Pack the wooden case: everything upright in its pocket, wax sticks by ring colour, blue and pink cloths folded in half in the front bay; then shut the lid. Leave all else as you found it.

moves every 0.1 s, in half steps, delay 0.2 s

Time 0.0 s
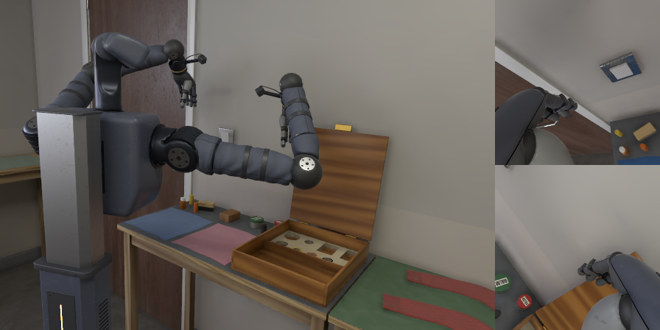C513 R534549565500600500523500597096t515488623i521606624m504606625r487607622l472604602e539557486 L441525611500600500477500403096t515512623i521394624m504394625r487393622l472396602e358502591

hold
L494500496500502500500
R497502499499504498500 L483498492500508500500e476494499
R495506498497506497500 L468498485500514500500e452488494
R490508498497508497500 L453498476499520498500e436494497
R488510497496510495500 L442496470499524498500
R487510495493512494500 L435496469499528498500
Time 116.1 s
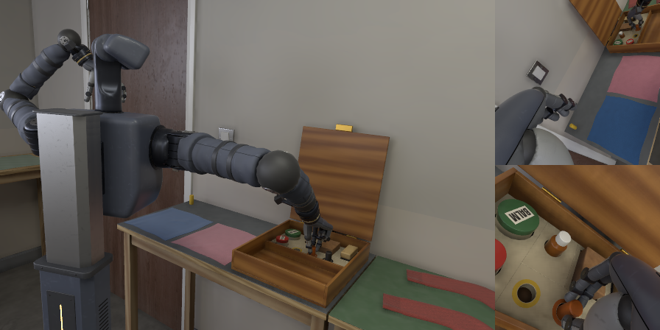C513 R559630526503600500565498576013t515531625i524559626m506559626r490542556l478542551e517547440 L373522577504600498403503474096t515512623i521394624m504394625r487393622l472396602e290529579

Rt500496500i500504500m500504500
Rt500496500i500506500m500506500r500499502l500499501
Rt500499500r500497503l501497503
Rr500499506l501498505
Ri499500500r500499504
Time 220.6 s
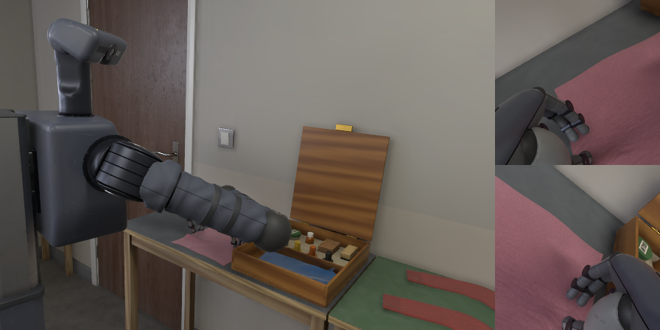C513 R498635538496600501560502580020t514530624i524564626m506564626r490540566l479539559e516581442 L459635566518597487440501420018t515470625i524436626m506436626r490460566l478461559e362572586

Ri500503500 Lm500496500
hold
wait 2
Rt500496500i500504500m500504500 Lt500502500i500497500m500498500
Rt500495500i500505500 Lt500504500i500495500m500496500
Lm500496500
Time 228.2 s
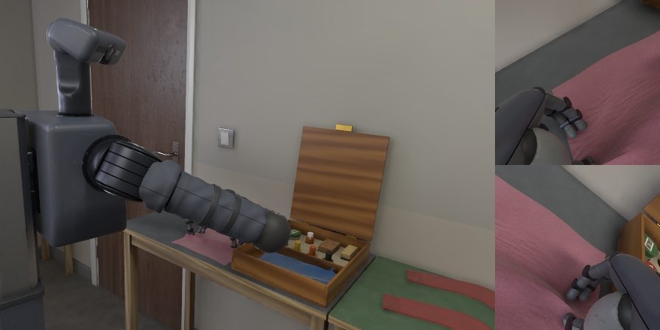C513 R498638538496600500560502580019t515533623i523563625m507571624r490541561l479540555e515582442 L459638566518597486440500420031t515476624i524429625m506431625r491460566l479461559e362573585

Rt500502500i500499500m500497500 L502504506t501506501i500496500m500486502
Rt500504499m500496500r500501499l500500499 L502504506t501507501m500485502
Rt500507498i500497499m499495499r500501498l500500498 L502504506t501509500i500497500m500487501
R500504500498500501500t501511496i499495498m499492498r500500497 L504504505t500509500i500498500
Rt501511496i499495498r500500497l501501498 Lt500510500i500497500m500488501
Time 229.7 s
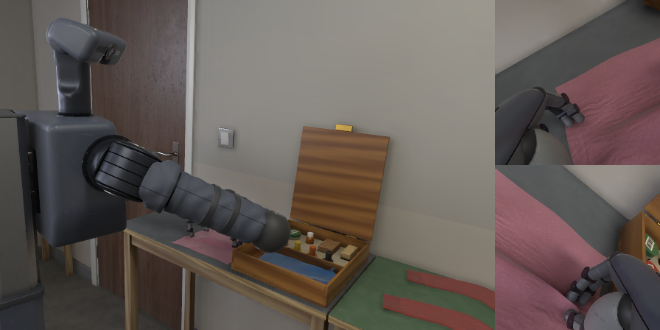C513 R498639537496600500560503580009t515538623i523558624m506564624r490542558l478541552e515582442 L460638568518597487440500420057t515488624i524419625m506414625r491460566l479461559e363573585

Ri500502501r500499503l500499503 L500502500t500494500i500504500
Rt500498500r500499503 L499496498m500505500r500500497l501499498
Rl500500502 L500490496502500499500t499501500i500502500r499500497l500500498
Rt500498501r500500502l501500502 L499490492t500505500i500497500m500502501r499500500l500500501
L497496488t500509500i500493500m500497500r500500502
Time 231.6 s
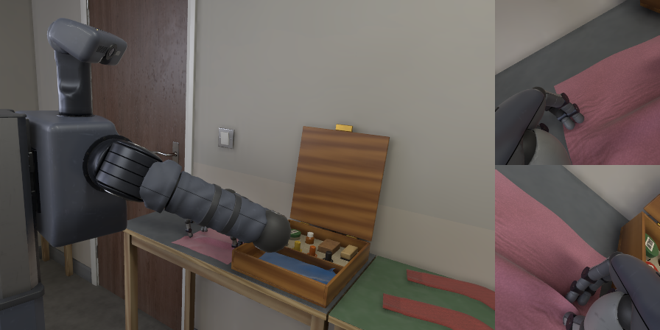C513 R498638538496600500560503580012t515535624i523559625m506565624r490541565l479540558e515582442 L459638565519597487440501420055t515488624i524418625m507418625r490460566l479461559e363574585

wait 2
Lt500498500
L497502499t500494500i500503500m499502500r500499499
Lt500496500
Lt500494500i500503500m500503500
L499502498t501485498i499507499m500509499r500500498l500500498
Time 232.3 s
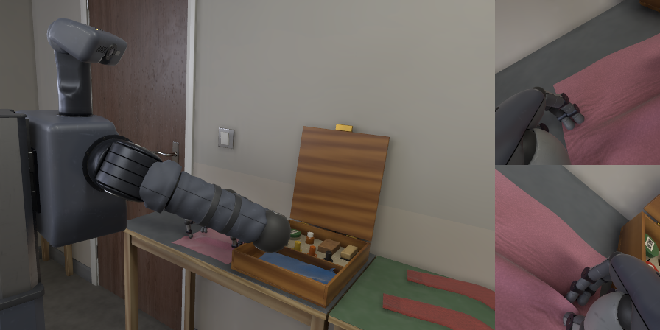C513 R498638538496600500560503580012t515535624i523559625m506565624r490541565l479540558e515582442 L459638565519597488440501420050t515484624i524421625m506419625r490460566l479461559e363574585

L497502497t502475495i499513499m499514498r500500497
L498502496t502475494i499514498m499515497l501500497
L499502498t501487497r500500497
Lt499498500m500505500
Lt499507503i500499501m500500502r500500499
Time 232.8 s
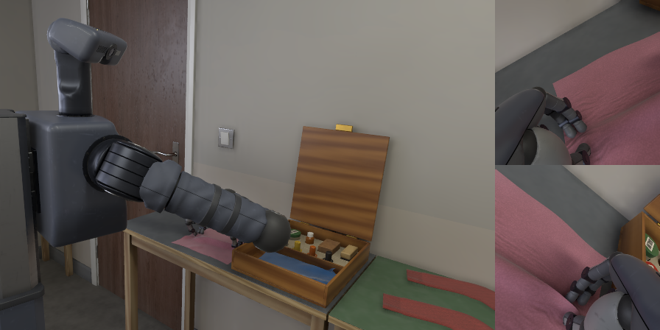C513 R498638538496600500560503580012t515535624i523559625m506565624r490541565l479540558e515582442 L458639565519597487440501420008t517458619i522436623m506434622r490460562l479461556e363574585

L499498498t498515504i501493502m500494502r500500502l500500502
L499500498t499519504i501490502m501491502r500501503l500501502
Lt499516503m501491502l500501502
Lm501493502r500500502l500500502
Lm500493502
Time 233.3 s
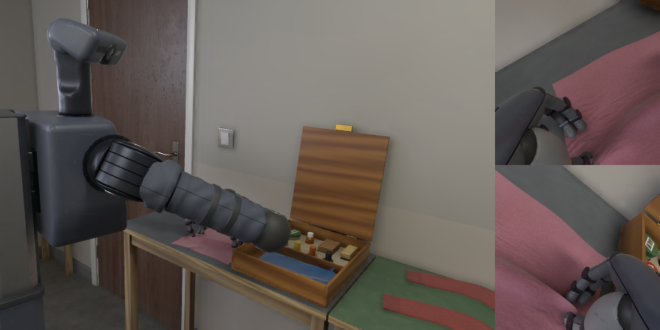C513 R498638538496600500560503580012t515535624i523559625m506565624r490541565l479540558e515582442 L458639564519597487440501420032t515476624i523427625m506430624r490461564l479461558e363574585

Lt500504500m500493502r500499501
Lr500500501
Lm500494502
Lt500499500m500496501
Lt500492499i500503500m500501500r500500499
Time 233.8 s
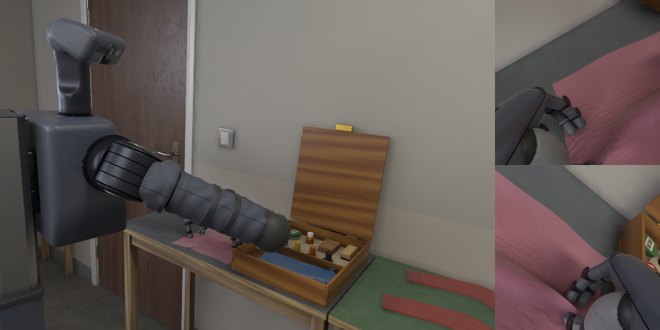C513 R498638538496600500560503580012t515535624i523559625m506565624r490541565l479540558e515582442 L458638564519597487440501420039t515481624i523426625m506427625r490460566l479461559e363574585

L500502500t501484497i500507499m500505499r500500497l500500498
Lt501480495i499509498m500508498l501500497
Lt501482495i499509498m500510498r500500497
L499502498t501490498r500500497l501499497
Lt499513504i501495502m500496502r499500503l500500503
L499500498i501495502m500495503r499499504l500500503
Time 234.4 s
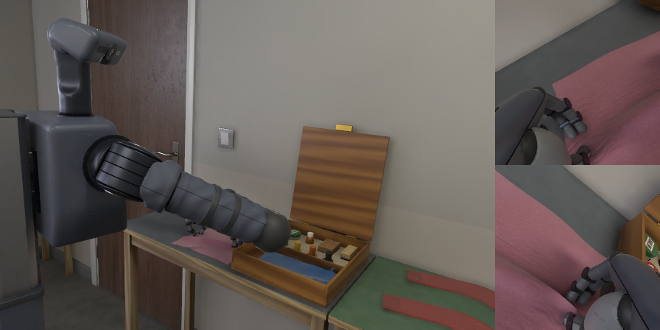C513 R498638538496600500560503580012t515535624i523559625m506565624r490541565l479540558e515582442 L458639564519597487440501420008t516459620i523437623m506436623r491460562l479461557e363575585

Lt499511503r500500504
L497500499t500498500i500501500m500499501r500500501
Lt501491498i500504499m500501500r500500497l500500498
Lt501490498i500505499m500503499
L500502500t500494499i500503499r500500497l501500497
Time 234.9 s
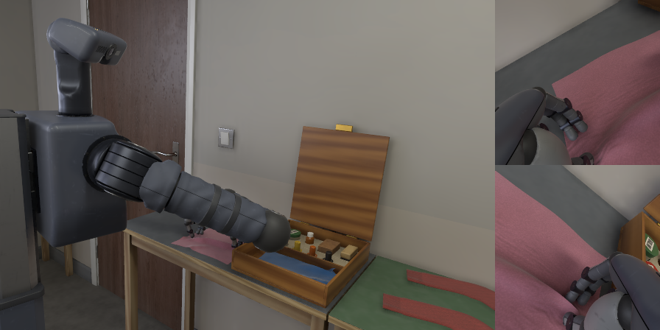C513 R498638538496600500560503580012t515535624i523559625m506565624r490541565l479540558e515582442 L458638564519597487440501420021t515470624i523433625m506435624r490460566l479461559e362575585

Lt500499500m500501500r500500497
Lt499510502i500497501m500497502r500500502l500500502
Lr500499504l500500502
Lm500497502
Lm500497502r500500502l500500502
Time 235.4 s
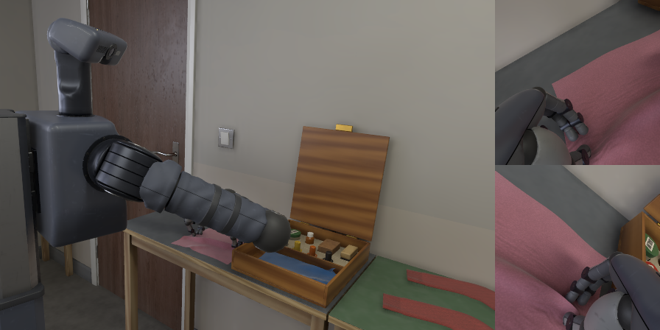C513 R498638538496600500560503580012t515535624i523559625m506565624r490541565l479540558e515582442 L458638564519597487440501420016t516467623i523435625m506436624r490460563l479461557e362575585

Lm500497502
L500500500t500502500i500498500m500494502
L500494500498500501500m500493501
L503486501t500505500i500496500m500490501
L503482503
L503486503t500506500i500495500m500496499
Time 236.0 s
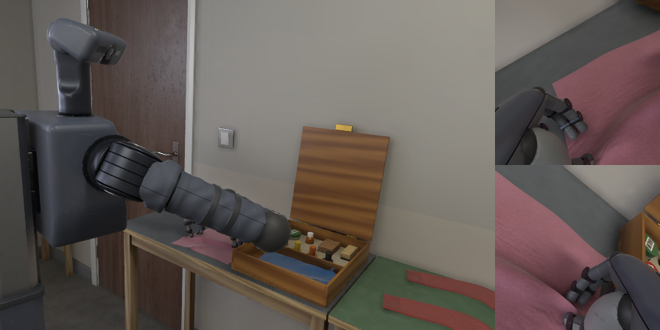C513 R498638538496600500560503580012t515535624i523559625m506565624r490541565l479540558e515582442 L458637564518597487440500420027t515474624i523432625m506430626r490460566l479461560e362574585

L502494504i500496500m500500499
L502498504t500506500i500494500m500498499
L503500503m500498500
L503500503t500506500i500494500m500495500
L503500503
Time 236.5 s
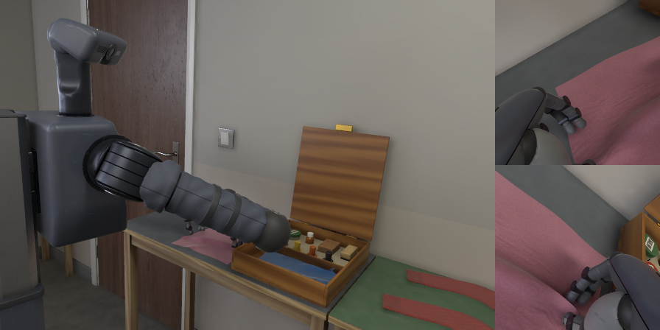C513 R498638538496600500560503580012t515535624i523559625m506565624r490541565l479540558e515582442 L458635564518597487440500420041t515481624i524425625m506425625r490460566l479461560e362573585

L502498506t500505500i500495500m500494500
Lm500496500
L502500504t500506500i500495500m500495500
L503502503
L503500503
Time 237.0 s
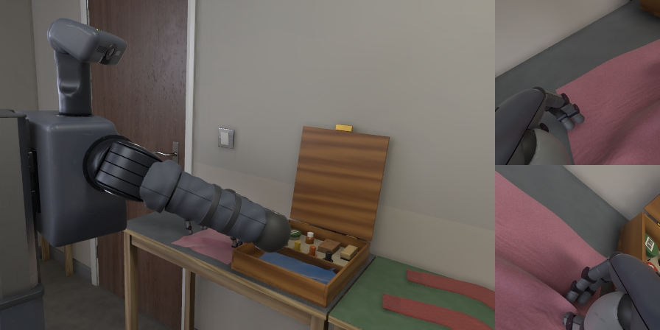C513 R498638538496600500560503580012t515535624i523559625m506565624r490541565l479540558e515582442 L459635565518597487440500420055t515488624i524418625m506418625r490460566l479461560e363573585

Lm500499500
L500502500
L500508500
L500514500
L500514500
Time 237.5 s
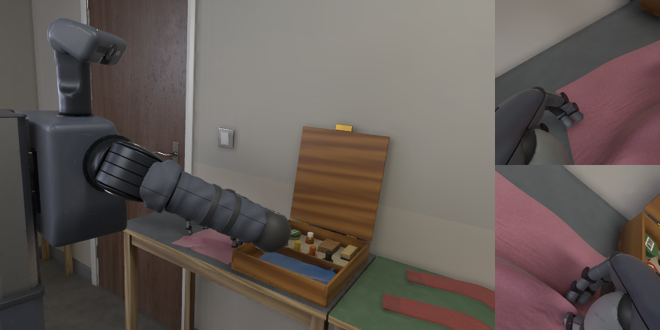C513 R498638538496600500560503580012t515535624i523559625m506565624r490541565l479540558e515582442 L459635566518597487440500420062t515492624i524415625m506415625r490460566l479461560e363573585

L499512498
L500510500
L500508500
hold
Lt500498500i500501500m500501501
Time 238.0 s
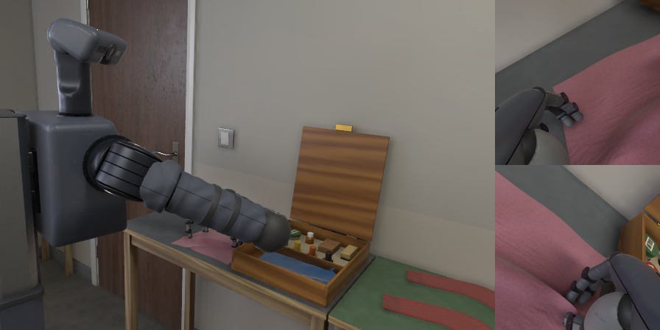C513 R498638538496600500560503580012t515535624i523559625m506565624r490541565l479540558e515582442 L459638566519597487440501420062t515492624i524415625m506416625r490460566l479461560e363574585

L497506499m500500501
L497506497t501491500i500504500m500503500r500500499l500500499
L496506495t501482499i500508500m500508499r500500497l500500497
L495506493t502474496i499513499m499514498l501500497
Lt501476495i499513498m499516497r500500497
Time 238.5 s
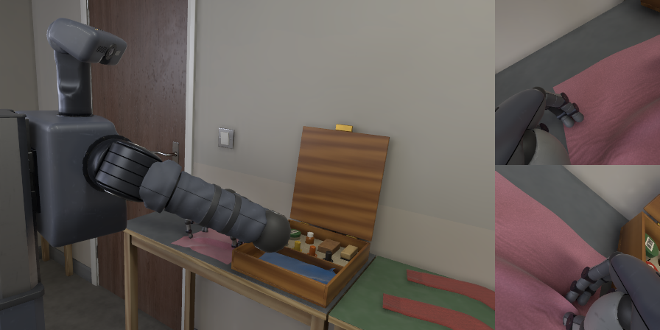C513 R498638538496600500560503580012t515535624i523559625m506565624r490541565l479540558e515582442 L459638566519597488440501420051t515483624i524419625m507416625r490460565l478461559e363574585

L495504493t501486497i499510499m499514499r500500497l501499498
L495504493t500499501i500505500m500508500r500500497l501500498
Lt499504502i500501500m500503501l500500498
L496504495t499510503i501497501m500499501r500500501l501500501
L495504493t499514502i501494501m500497501r500500502l500500503
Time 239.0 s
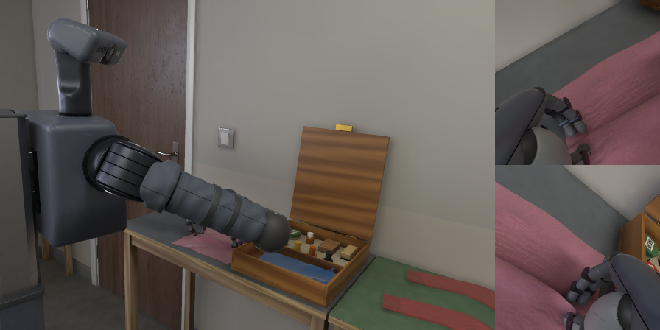C513 R498638538496600500560503580012t515535624i523559625m506565624r490541565l479540558e515582442 L458639565519597487440501420018t516464621i523433624m506430624r490460561l479460555e363575585

L497504493t499515502i501493501m500496501
L497504493t499509501i500497500m500499501r500500502l500500503
Li500499500r500500502l500500502
L498506494t500497500m500499501r500500503
L495506493t501488499i500504500m500504500r500499500l500500499
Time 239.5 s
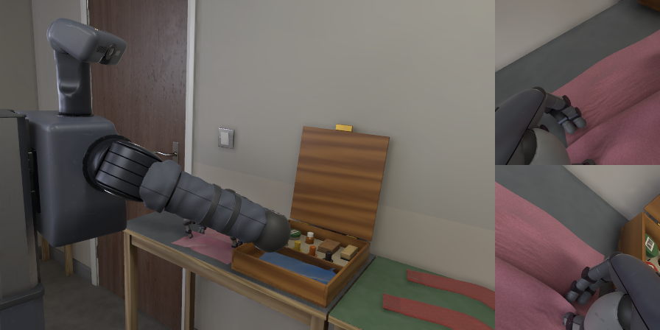C513 R498638538496600500560503580012t515535624i523559625m506565624r490541565l479540558e515582442 L458638564519597487440501420039t515480624i523427625m506425625r490460564l479460559e362575585

Lt502479495i499509498m500509498r500499498l500500497
Lt502475492i499512497m500514496r500500497
Lt501485495i499509498m500512497r499500497l501500498
Lt500499501i500502500m500504500r499500497l501499498
Lt499507504i500499502r500500497l501499498
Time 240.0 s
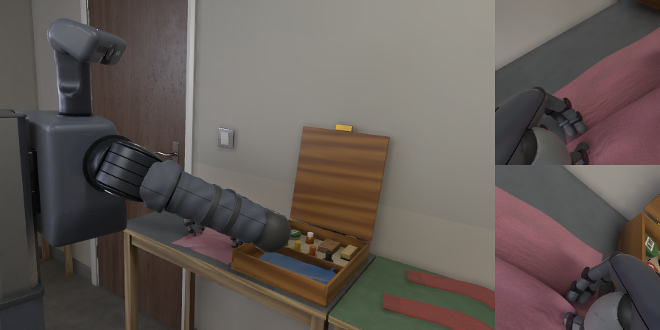C513 R498638538496600500560503580012t515535624i523559625m506565624r490541565l479540558e515582442 L457639563518597487440501420004t517455618i523438623m506435622r490460562l479460556e362575585

Lt499509504i501498501m500498502l500500498
Li501499501r500499497l500500498
Lt499505502
Lm500498502r500498499
Lt500503501i500499500r500499501l500500501
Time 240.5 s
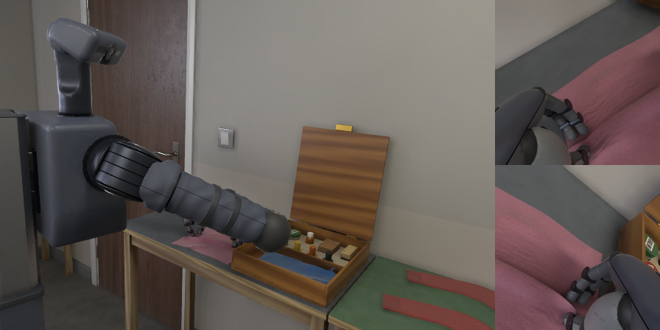C513 R498638538496600500560503580012t515535624i523559625m506565624r490541565l479540558e515582442 L457639563518597487440501420013t516464623i524436625m506435623r490459558l479460553e362575585

Lr500500503l500500502
L500498500t500503501i500499501m500497502r500500502
L500488500t500507501i500496501m500495502r500500502l500500502
L500480500t500512501i500492501m500492502r500500502l500500503
L502474499t500513500i500490500m500492500
L499474498t500508500i500495500m500496500r500500502
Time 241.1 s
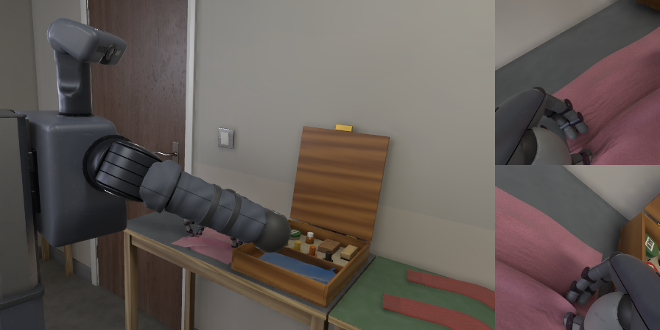C513 R498638538496600500560503580012t515535624i523559625m506565624r490541565l479540558e515582442 L457637563518597487440500420022t515470624i524433626m506432625r490458561l478460555e362574585

L498478496t500507500i500494500m500494500r500500502l500500502
L498486494t500506500m500495500
L498494494t500506500i500494500m500494500r500500502
L496500495l501501501
Lr500501501
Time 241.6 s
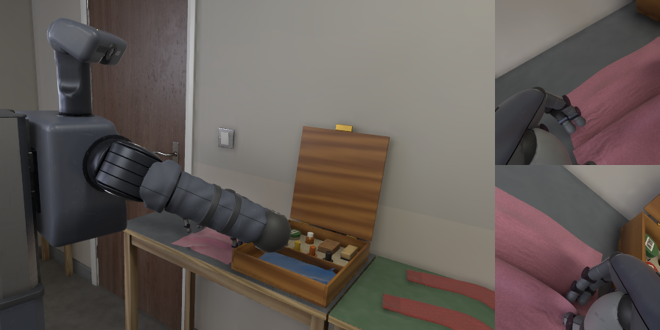C513 R498638538496600500560503580012t515535624i523559625m506565624r490541565l479540558e515582442 L457632562518597487440500420046t515484624i524423626m506422625r490458564l478460559e362572586

hold
Lr500501501
hold
L500500500499500503500
L500500500493500505500
L499502498488500507500
L499504498483500511500
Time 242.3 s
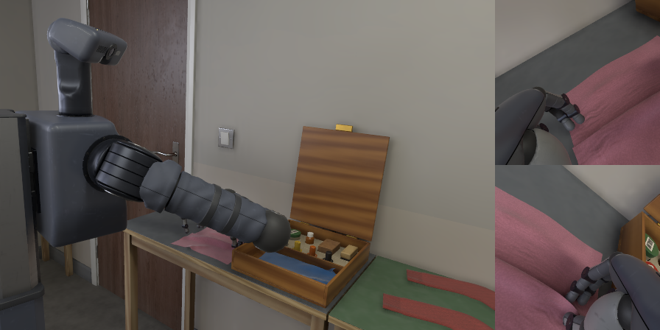C513 R498638538496600500560503580012t515535624i523559625m506565624r490541565l479540558e515582442 L456632561517598486440499420052t515487624i524420626m506420625r490460566l479461560e362572586

L499504498482500514500
L499502498482502514500
L499504498487500510500
L499508498493500505500
L497514499
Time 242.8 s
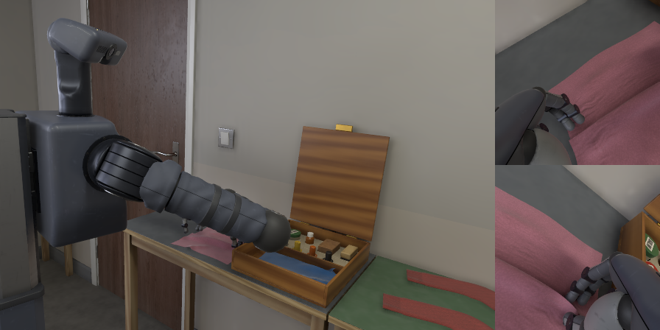C513 R498638538496600500560503580012t515535624i523559625m506565624r490541565l479540558e515582442 L455633560506596471441480422052t515487624i524420626m506420625r490460566l479461560e364570586

L498514501
L500512500
L502512499
L500510500
hold
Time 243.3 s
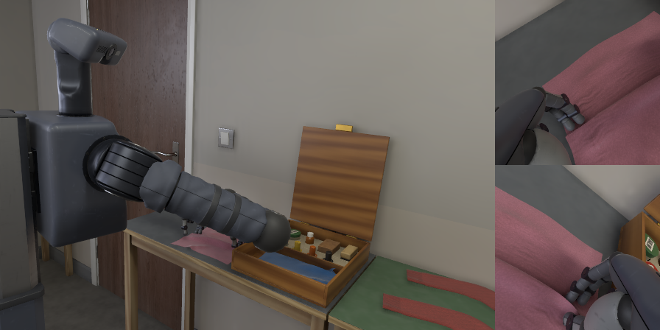C513 R498638538496600500560503580012t515535624i523559625m506565624r490541565l479540558e515582442 L455636560505595469441478422052t515487624i524420626m506420625r490460566l479461560e364571586

L501504502
L505504507
L507502510
L507502512m501496501
L509502511m501495501
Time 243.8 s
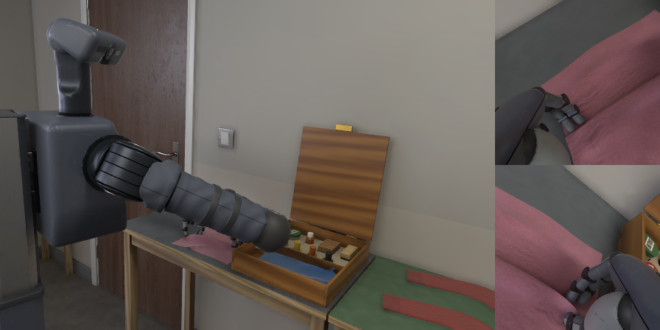C513 R498638538496600500560503580012t515535624i523559625m506565624r490541565l479540558e515582442 L456637561505595470441478422050t515487624i524420626m506423624r490460566l479461560e364571586

L509502511m500494502
L509500511m500493502
L509500511m500492502
L508502514m500492501
L508502514m500491501
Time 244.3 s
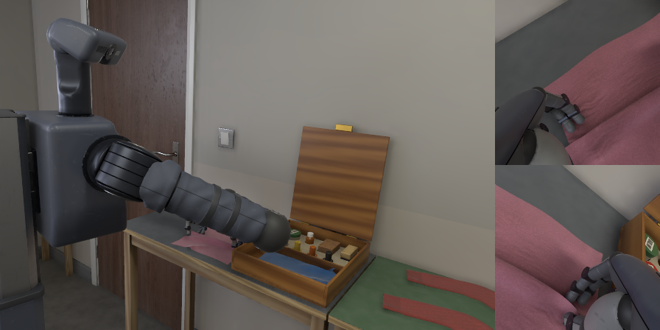C513 R498638538496600500560503580012t515535624i523559625m506565624r490541565l479540558e515582442 L458637564505595470441478422050t515487624i524420626m506423625r490460566l479461560e366571586

L510502513
L510504513m500492501
L507504512m500492501
L507502512
L508502514
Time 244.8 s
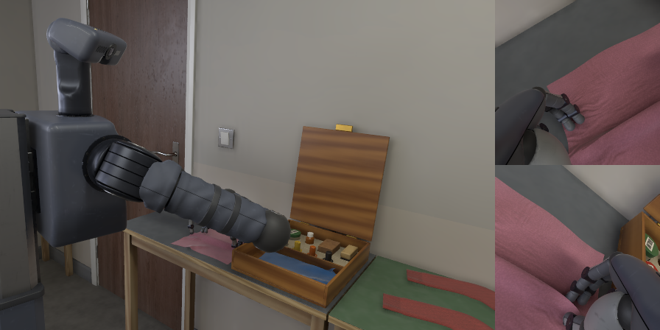C513 R498638538496600500560503580013t515535624i523559625m506565624r490541565l479540558e515582442 L460637567505595470441478422051t515487624i524420626m506421625r490460566l479461560e367571586

L508504514
L507504512m500493502
L507504512
L506504508
L504504505
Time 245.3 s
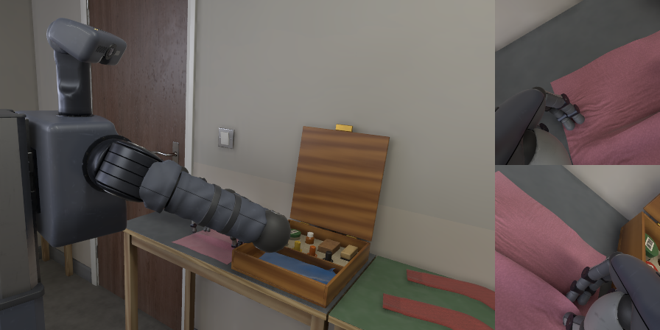C513 R498638537496600500560503580013t515535624i523560625m506566624r490541565l479540558e515582442 L462637570505595470441478422052t515487624i524420626m506420625r490460566l479461560e368570586

hold
hold
Lm500492501
L498506501502500499500
L497506499505500496500
L497508497509500492500m500492501
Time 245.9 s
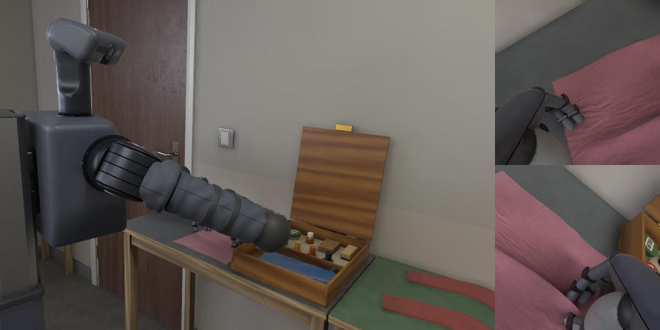C513 R498638538496600500560503580013t515535624i523560625m506566624r490541565l479540558e515582442 L463636570505595470441479422052t515487624i524420626m506420625r490460566l479461560e368570586

L497508497511500491500
L497508499512500493500
L497510499512500493500e493504499
L497510499513500490500
L497510497513500490500m500494501
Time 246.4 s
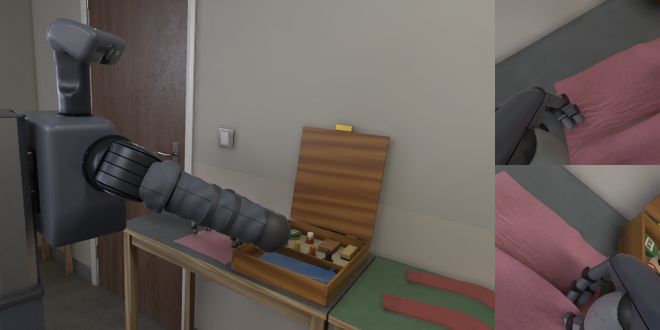C513 R498638538496600500560503580013t515535624i523560625m506566624r490541565l479540558e515582442 L463637570512597479440491421053t515487624i524420626m506418625r490460566l479461560e366572585

L497508499508500494500m500495501
L498506501503500497500
Lt500498500i500501500m500499500
L497504499t500491499i500504499m500504499r500500499l500500499
Lt501483498i499508499m500508499r500500497l500500497
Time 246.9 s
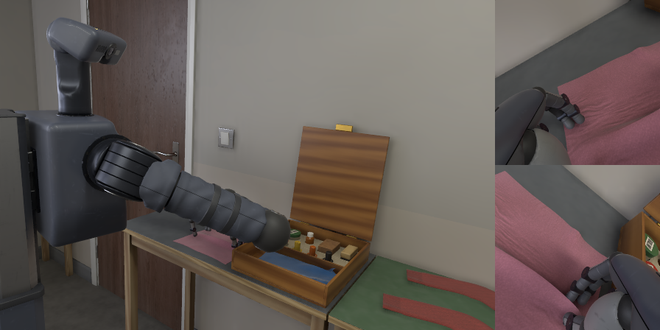C513 R498638538496600500560503580013t515535624i523560625m506566624r490541565l479540558e515582442 L462638570519597487440501420053t515487624i524420626m506417625r490460566l479461560e364574585

L497504497t502475495i499513498m499514497
L496502495t502475494i499514498m499516497r500500497l501500497
L496502495t499511502i501497501m500502501r500500502l500500502
L498500496t498513504i501496502
L498500496t498519504i501493502m501495503l500500502
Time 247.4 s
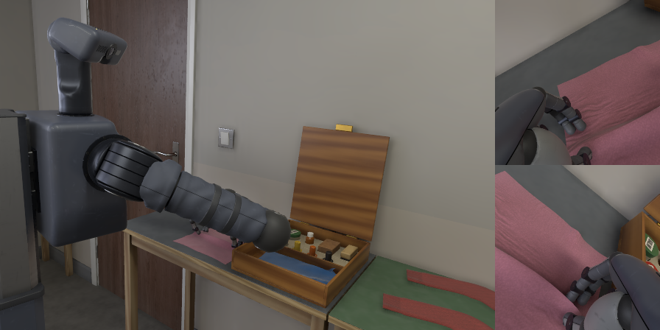C513 R498638538496600500560503580013t515535625i523559625m506565624r490541565l479540558e515582442 L462639569519597487440501420011t517459620i523434623m506431623r491460563l479461556e364574585

L498500496t499506501i501500500m500497502r499500501l500500501
L498502496i500501500m500498502
L500502496t500496500i500502500m500499501
L500504496t501491499i499504500m500502500r500500499l500500499
L498504494t502483496i499507498m500507498r500500497l501500497
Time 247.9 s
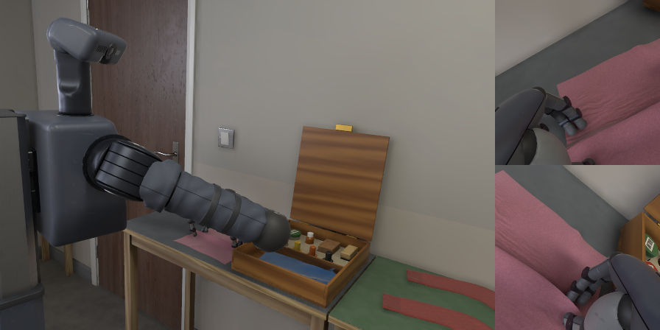C513 R498638538496600500560503580013t515535625i523559625m506565624r490541565l479540558e515582442 L461638568519597488440501420035t515478624i524428626m506428625r490460565l479461559e363574585

Lt502476493i499512497m500512497
L498504494t501482494r500500497l501499497
L498502494t501488496i499507498m500508497r500500497
Lt500498500i500503500m500504499l500500498
Lt500503502i500501501m500500501r500499497l500500498
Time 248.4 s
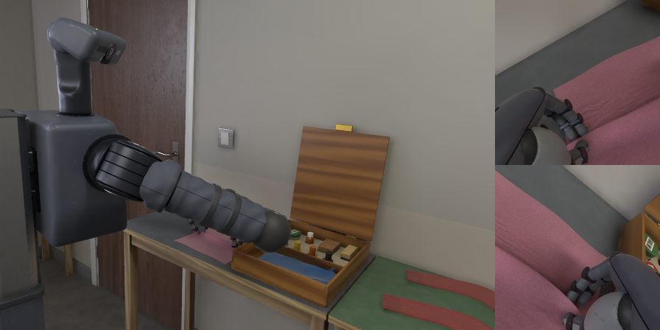C513 R498638538496600500560503580013t515535625i523559625m506565624r490541565l479540558e515582442 L460639567519597487440501420001t517455619i523440623m506438623r490460562l479460556e363575585

Lt499506503i500500501m500499502l500500498
Lt499506503r500499497l500499498
Lt499506503r500499498
Lt499514503i501494501m500494502r500501504l500501503
Lm500492503
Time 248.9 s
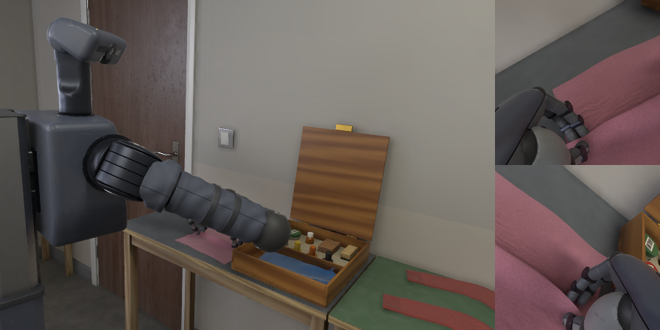C513 R498638538496600500560503580013t515535625i523559625m506565624r490541565l479540558e515582442 L460639567519597487440501420005t516460622i523440624m506439623r490459558l478459553e363574585

Lm500492503
Lm500492503r500500502l501500502
Lt500499500i500502500m500496502r500500504l501500504
R501500502498500501500 L501502502497500503500t500494499i500501500m500499501l501500503
R501500502497500503500l500500501 L502502504493500505500t501489498i499504499m500502500r500499500l501500500
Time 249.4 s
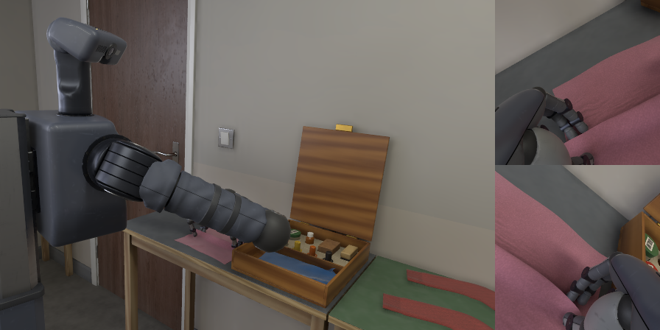C513 R498638538496600500560503580013t515535625i523560625m506565624r490541565l479540558e515582442 L460638567519597487440501420022t515472624i524434625m506436624r490460563l479461557e363574585

Rm500500501 L502502504493500505500t502482495i499507498m500507498r500500497l500500497
R501500502t500499500i500501500m500498501r500500501 Lt503476490i498512496m500511495r500500497l500500497
Rt500498500i500502500m500497501 Lt499507502i501498501m500498501r500500502l500500502
R500500500t500497500 Lt500502501i500500501m500500501r500500502l500500502
Rt500501500i500499500m501496500 Lt501492497i500505499m500504499r500499499l500499499
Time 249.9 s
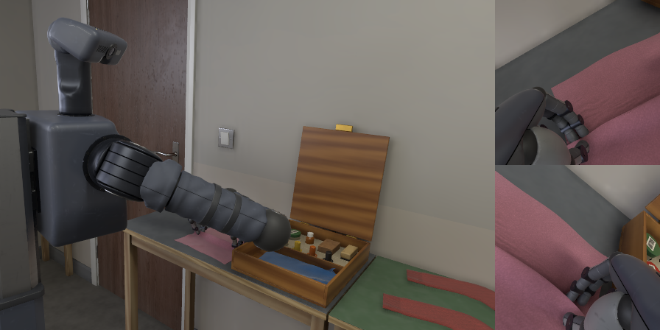C513 R498638538494600499560505580013t515534625i523560625m506564625r490541565l479540559e515581443 L460639567516597484440496420000t516456620i523441624m506442622r490460563l479461556e364574585

Rt501506499m500499499 Lt502479491i499511496m499509497r500500497l501500497
Rt500502500i500499500m500498500 Lt499508503i501498501m500497502r500500502l500500502
Ri500499500m500498500 Lt499503502i500499501m500498502r500500503l500501503
Rm500497500 Lt500495498i499504499m500503499r500499500l500500501
Rm500497500 Lt499505502i500500501m501498502r500500501l500500501
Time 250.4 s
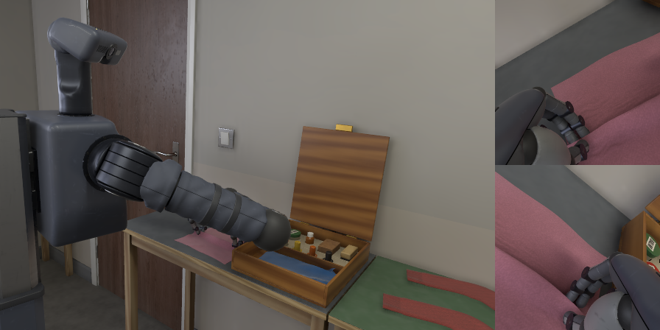C513 R498638538494600499560505580010t515536624i523560625m506562625r490541566l479540559e515581443 L460638567516597484440496420002t516459622i524441625m506443623r490460564l479461558e364573585

Rt500501500m500499500 Lt500505502i500498501
Rt501507498i500497499m500497499r500500499 Lt500497499i500501499m500501500r500500501l501500500
Rt500502500i501500500m500499500r500499500 Lt502484494i499508497m499505498r500500497l501500497
Rt500507497i500497499m500496498r500500499l500500499 Lt500501500i500501500m500499501r499500500l501500500
Rt499502501i500497501m500496500r500500501l500499500 Lt500506502i501501501m500500501r500500501l500500501
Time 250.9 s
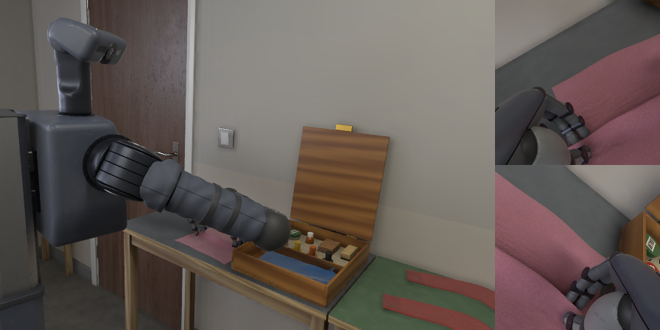C513 R498638538494600498560505580005t516538624i523558625m506558625r490541565l479540559e515581443 L460638567516597484440496420002t515460623i523442624m506443624r490460565l479461559e364573585

Lt500497499i500501500m500501500l500500501
Ri500497500m500497501 Lt502484494i499506497m500506497r500499498l500499498
Rt500505500i500494500m500495500 Lt503474488i498511495m499511494r500500497l500500497
Rt500506500m500495500 Lt500505501i500501501m500498501r500500501l500500501
Ri500493499m500494500 Lt501495499i499503500m500502500r500500501l500500501
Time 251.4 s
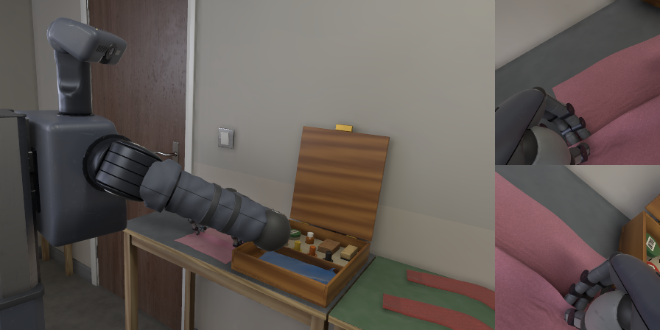C513 R498638538494600499560505580000t515540625i524555626m506555626r490540566l478539559e515581443 L460638567516597484440496420000t515459623i523443624m506444624r490459564l479460558e364573585

Rt500502499i499492498m500493499 Lt502484494i498507497m500507497r500500499l500500499
Rt501517495i497488496m499490496r500500499l501501499 Lt503475489i498511495m499511495r500500497
Rt503530489i495485494m498486492r500500497l501501498 Li498512495m499512495l501499497
Rt504538484i494483493m497483490l501501497 Lr500500497
Rt504538484r500500497 Ll501499498
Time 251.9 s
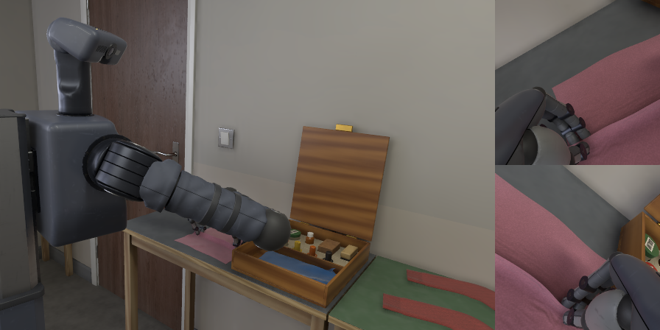C513 R498638538494600499560504580000t515538626i525550626m507552627r490540566l479539559e515581443 L460638567516597484440496420000t515458623i524444625m505444624r490460563l478461557e364573585

Rr500500497l500500498 Lt503476488r500500497l500500498
Rr500500497l500500498 Lr500500497l500500498
Rr500500497l500500498 Ll500500498
Rr500500497l501501498 Lr499499498l500499498
Rl500501498
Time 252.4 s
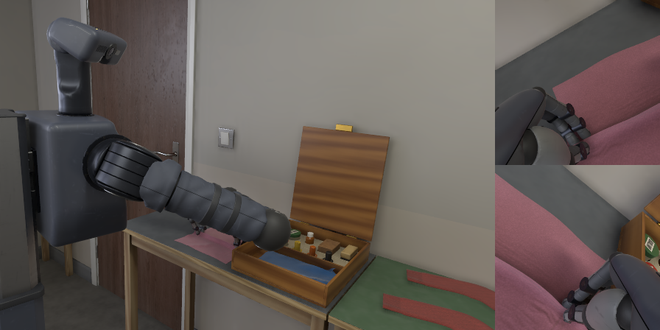C513 R498638538494600499560504580000t515540626i524550626m508552627r490540561l479540555e515581443 L460638567516597484440497420000t515458623i524444625m505444624r491460559l479460553e364573585

Rr500501497l500501498 Ll500499499
Rl500501498 Lr500499499
Lm500512494
Rr500501499 Lr500499499
Lr500499499
R500502500r500501499 L499500498
